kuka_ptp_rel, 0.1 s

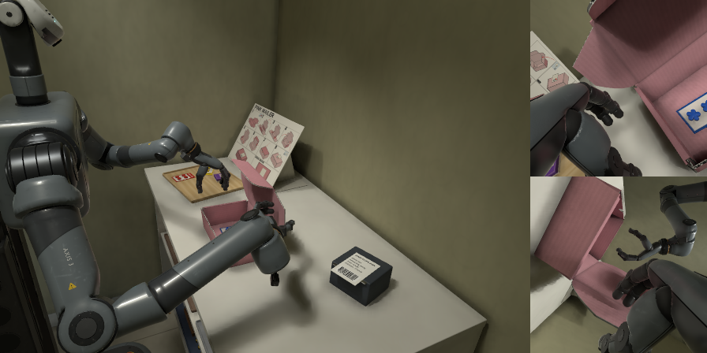R joints 3 40 4 109 111 -61 -148, 580 -206 165, 87 47 -15, -48 88 -2, 50, tips 17 13 124, 27 80 125, 6 80 124, -16 80 121. L joints 16 41 -37 132 14 -89 55, 497 136 117, 0 -1 -100, -100 1 0, 69, tips 17 -4 124, 27 -89 125, 6 -89 124, -16 -89 121. Torso joints 631. Base. Camera 180 -947 681, 39 82 -42, 91 -42 3

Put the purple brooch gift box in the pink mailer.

R: PTP_REL {A1 0.01, A2 -0.02, A3 0.00, A4 -0.07, A5 0.02, A6 -0.03, A7 -0.06}
R: GRIP(50.1)
L: PTP_REL {A1 -2.51, A2 2.60, A3 3.39, A4 0.11, A5 2.37, A6 2.65, A7 -1.55}
L: GRIP(68.5)
